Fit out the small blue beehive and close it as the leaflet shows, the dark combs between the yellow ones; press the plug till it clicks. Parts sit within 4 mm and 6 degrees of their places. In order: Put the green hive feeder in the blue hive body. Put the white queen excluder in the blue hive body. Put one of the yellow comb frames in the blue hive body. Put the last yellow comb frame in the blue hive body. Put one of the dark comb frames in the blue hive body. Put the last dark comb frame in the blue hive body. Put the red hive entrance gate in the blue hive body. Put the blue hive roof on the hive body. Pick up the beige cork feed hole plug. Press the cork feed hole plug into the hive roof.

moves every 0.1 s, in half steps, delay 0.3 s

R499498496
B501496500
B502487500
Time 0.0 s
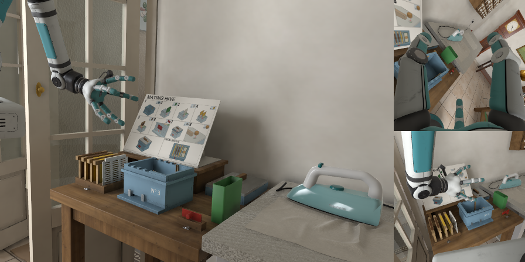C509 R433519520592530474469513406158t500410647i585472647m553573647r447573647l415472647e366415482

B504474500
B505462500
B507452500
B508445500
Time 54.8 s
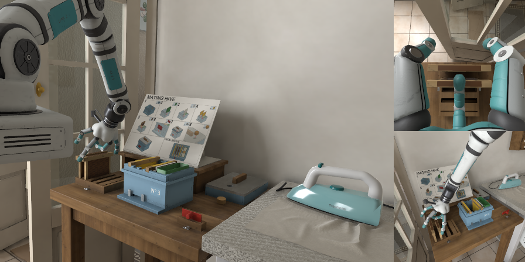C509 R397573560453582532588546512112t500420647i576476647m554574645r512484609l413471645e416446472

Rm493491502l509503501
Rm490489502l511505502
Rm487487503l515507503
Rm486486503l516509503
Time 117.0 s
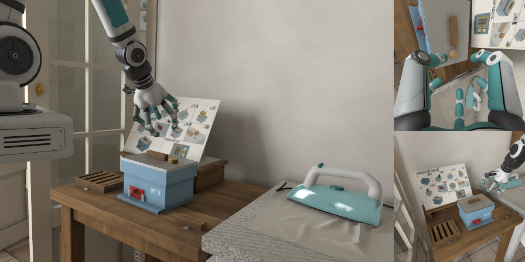C509 R471533498531582548595470490082t500451646i546485646m529539647r472540646l454485646e414405412

R501498496
hold
hold
hold
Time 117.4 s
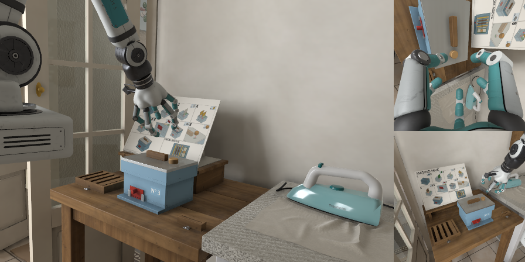C509 R471533498531582548595470490082t500451646i546485646m529539647r472540646l454485646e414405412

done
